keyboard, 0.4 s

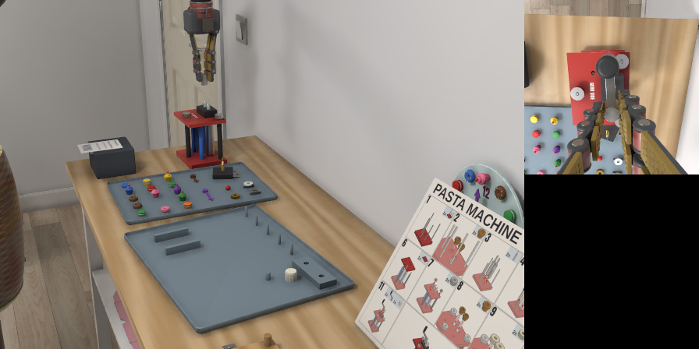R -171 492 2007, 0 100 -1, 90 1 44, 16. Base. Camera 745, 0 37 93, 100 1 0

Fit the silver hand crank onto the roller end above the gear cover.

> f35 w5 e1 x5
